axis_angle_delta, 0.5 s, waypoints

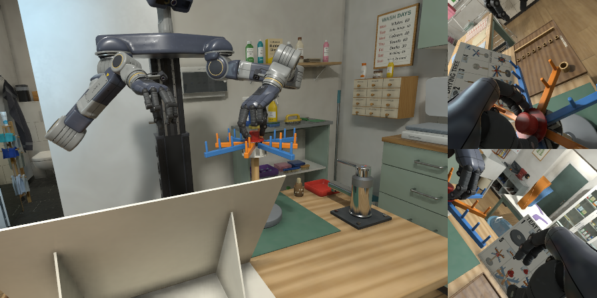R 465 -92 322, 31 9 -95, 85 41 32, 37, tips 15 21 124, 24 72 125, 7 72 125, -10 40 66, -21 39 59. L 505 157 270, -1 0 -100, -22 98 1, 39, tips 15 -20 125, 24 -73 126, 7 -74 126, -10 -40 65, -21 -39 59. Base. Camera 1178 -178 402, -92 32 -23, 34 94 -5

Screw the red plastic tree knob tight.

right position: 0.0 0.0 0.0; gripper: 3.7; thumb: 0.0 0.1 0.0; index: 0.0 0.0 0.0; middle: 0.0 0.0 0.0; ring: 0.0 0.0 0.0; little: 0.0 0.0 0.0
left position: -0.1 0.0 0.0; rotation: 0.01 -0.01 1.00 49.3; gripper: 3.9; thumb: 0.0 0.0 0.0; index: -0.1 0.0 0.0; middle: 0.0 0.0 0.0; ring: 0.0 0.0 0.1; little: 0.0 0.0 0.1
base: 0.0 0.0 0.0
